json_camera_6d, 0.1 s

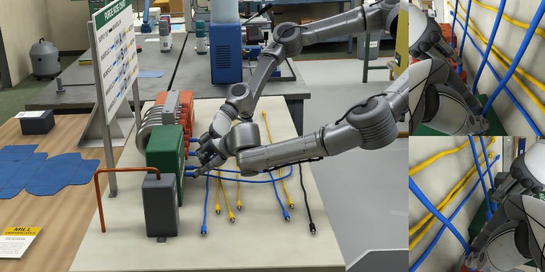R -15 51 1682, -72 62 30, -2 41 -91, 0, tips 17 40 136, 19 57 136, 7 47 77, -11 44 68. L -21 109 1539, -73 64 26, -4 34 -94, 0, tips 17 -41 136, 19 -59 137, 7 -47 75, -11 -44 67. Base. Camera 724, -5 -93 -37
{"right": {"position": [-0.015, 0.051, 1.682], "rotation": [0.693, 0.664, 0.281, -0.024, 0.411, -0.911], "gripper": 0.000, "thumb": [0.017, 0.040, 0.136], "index": [0.019, 0.057, 0.136], "middle": [0.007, 0.047, 0.077], "ring": [-0.011, 0.044, 0.068]}, "left": {"position": [-0.021, 0.109, 1.539], "rotation": [0.686, 0.693, 0.221, -0.036, 0.336, -0.941], "gripper": 0.000, "thumb": [0.017, -0.041, 0.136], "index": [0.019, -0.059, 0.137], "middle": [0.007, -0.047, 0.075], "ring": [-0.011, -0.044, 0.067]}, "base": [0.000, 0.000, 0.000]}

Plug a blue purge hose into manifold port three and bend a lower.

{"right": {"position": [-0.032, 0.053, 1.684], "rotation": [0.686, 0.670, 0.284, -0.027, 0.414, -0.910], "gripper": 0.000, "thumb": [0.019, 0.055, 0.131], "index": [0.020, 0.050, 0.133], "middle": [0.007, 0.047, 0.076], "ring": [-0.011, 0.044, 0.068]}, "left": {"position": [-0.036, 0.111, 1.542], "rotation": [0.680, 0.697, 0.226, -0.030, 0.335, -0.942], "gripper": 0.000, "thumb": [0.020, -0.063, 0.128], "index": [0.021, -0.037, 0.128], "middle": [0.007, -0.047, 0.074], "ring": [-0.011, -0.044, 0.066]}, "base": [0.000, 0.000, -0.001]}
